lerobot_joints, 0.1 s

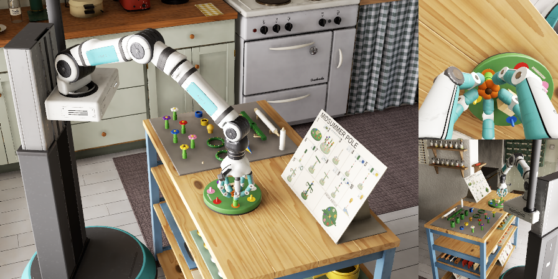R joints 26 62 66 0 52 -126, 669 -293 881, 0 0 -100, -17 99 0, 31, tips 0 -23 146, 22 -8 145, 13 19 145, -14 19 145, -22 -7 145. Torso joints 752. Base. Camera 740 -1981 2073, -8 86 -50, 100 9 -1
{"j1.pos": 25.8, "j2.pos": 62.1, "j3.pos": 65.5, "j4.pos": 0.1, "j5.pos": 52.5, "j6.pos": -125.6, "grip.pos": 19, "thumb_x.pos": 0.0, "thumb_y.pos": -23.0, "thumb_z.pos": 145.7, "index_x.pos": 22.5, "index_y.pos": -7.6, "index_z.pos": 145.3, "middle_x.pos": 13.3, "middle_y.pos": 19.4, "middle_z.pos": 145.2, "ring_x.pos": -13.6, "ring_y.pos": 18.9, "ring_z.pos": 145.2, "little_x.pos": -22.2, "little_y.pos": -7.3, "little_z.pos": 145.1, "t1.pos": 752.0, "forward.pos": 0.0, "left.pos": 0.0, "turn_left.pos": 0.0}

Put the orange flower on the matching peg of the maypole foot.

{"j1.pos": 25.7, "j2.pos": 62.2, "j3.pos": 65.4, "j4.pos": -0.1, "j5.pos": 52.5, "j6.pos": -125.4, "grip.pos": 20, "thumb_x.pos": 0.0, "thumb_y.pos": -24.0, "thumb_z.pos": 144.7, "index_x.pos": 23.9, "index_y.pos": -7.6, "index_z.pos": 145.2, "middle_x.pos": 14.3, "middle_y.pos": 19.9, "middle_z.pos": 145.2, "ring_x.pos": -14.7, "ring_y.pos": 19.4, "ring_z.pos": 145.3, "little_x.pos": -23.7, "little_y.pos": -7.3, "little_z.pos": 145.0, "t1.pos": 751.9, "forward.pos": -0.2, "left.pos": -0.1, "turn_left.pos": 0.0}
